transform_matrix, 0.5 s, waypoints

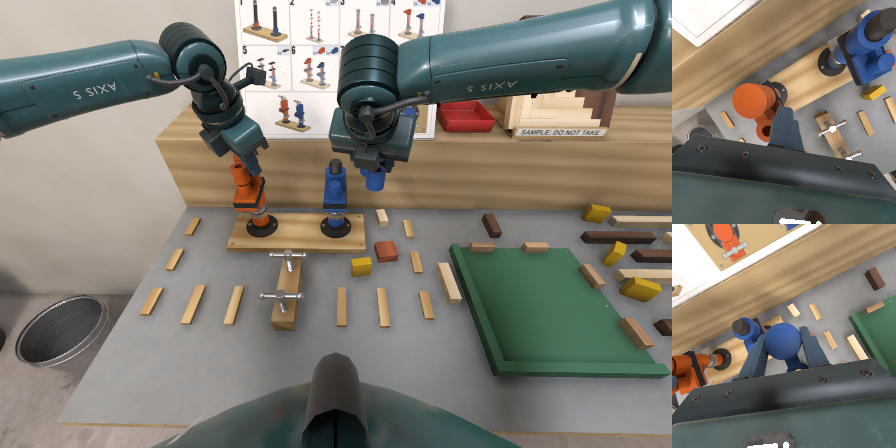R 536 -66 239, 57 -15 -81, -26 -97 -1, 43. L 565 153 210, 30 -9 -95, -68 -72 -15, 0. Base. Head 0 44. Camera 113 -2 500, 72 0 -70, 0 -100 0
right matrix: 0.782 -0.261 0.567 0.536 -0.215 -0.965 -0.148 -0.066 0.586 -0.006 -0.811 0.239; gripper: 0.043
left matrix: 0.668 -0.680 0.304 0.565 -0.689 -0.719 -0.094 0.153 0.282 -0.146 -0.948 0.210; gripper: 0.000
base: 0.000 0.000 0.000
head: -0.001 0.767

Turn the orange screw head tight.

right matrix: 0.781 -0.261 0.567 0.557 -0.214 -0.965 -0.150 -0.026 0.587 -0.004 -0.810 0.241; gripper: 0.034
left matrix: 0.695 -0.657 0.292 0.556 -0.667 -0.741 -0.080 0.141 0.269 -0.139 -0.953 0.241; gripper: 0.040
base: 0.000 0.000 0.001
